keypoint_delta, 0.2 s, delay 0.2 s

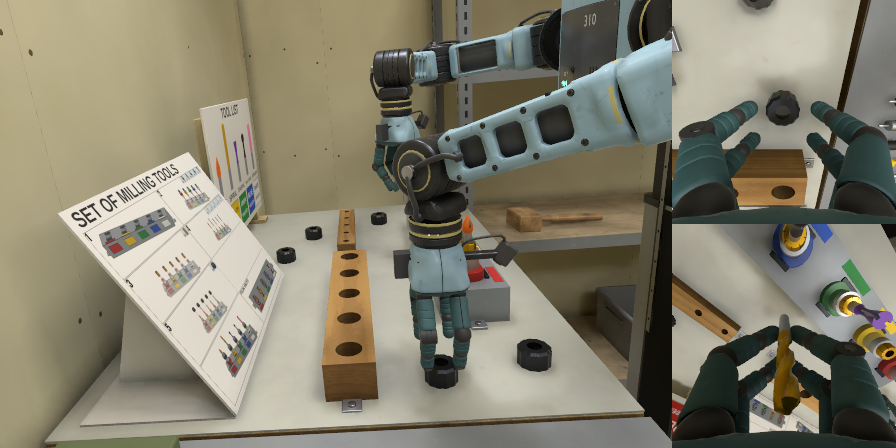R 109 215 943, -1 100 1, 68 1 -74, 6, tips 18 -10 130, 19 12 130, -19 5 128, -19 -6 128. L 98 322 521, 0 100 0, -4 0 -100, 50, tips 19 33 131, 19 -33 131, -19 -33 131, -19 33 131. Base. Camera 376, -3 29 96, 100 9 0

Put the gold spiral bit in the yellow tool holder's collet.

R551479380506499493498499503t500511495i500483492m500489494r500511494 L500500500500500495500500504t500500500i500500500m500500500r500500500 B500500500
